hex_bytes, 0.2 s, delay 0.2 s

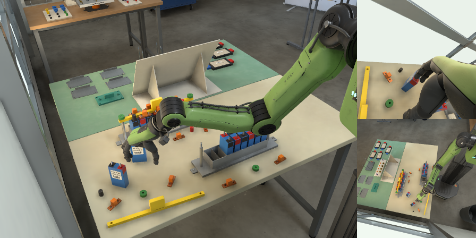R -146 711 739, -1 100 3, -97 -2 25, 74, tips 15 2 124, 24 91 125, 6 91 125, -10 40 66. Base. Camera 879, -3 60 80, 100 4 0

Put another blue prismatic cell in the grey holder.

8008008008008008003A6800800800800800800800800800800800800A497F6784
